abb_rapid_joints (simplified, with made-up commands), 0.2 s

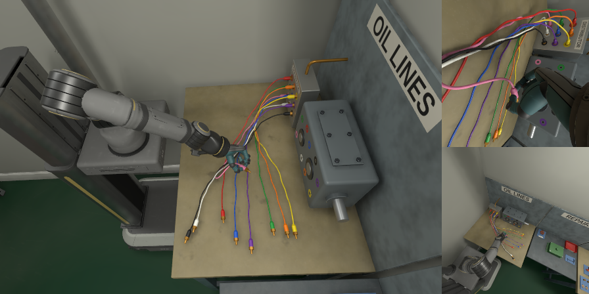R joints 83 32 65 133 35 -13 -135, 465 -137 71, 37 -57 -73, 69 70 -20, 2, tips 14 29 90, 15 50 92, 5 37 53. Torso joints 570. Base. Camera 431 -516 810, -5 54 -84, 100 -1 -7
MoveAbsJ [83.3,32.5,64.8,133.4,35.3,-13.5,-135.0], v10, fine, tool0;
g_MoveTo 2.3;
Set_thumb [14.1,29.0,90.0];
Set_index [15.4,50.3,91.7];
Set_middle [5.4,37.5,53.0];
Set_torso [570.4];
Set_base [0.0,0.0,0.0];

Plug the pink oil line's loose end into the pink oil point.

MoveAbsJ [60.7,29.2,50.3,123.8,34.7,-1.1,-136.6], v500, fine, tool0;
g_MoveTo 0.0;
Set_thumb [15.7,33.6,88.3];
Set_index [16.1,45.8,89.5];
Set_middle [5.4,37.0,53.3];
Set_base [0.2,0.0,0.0];
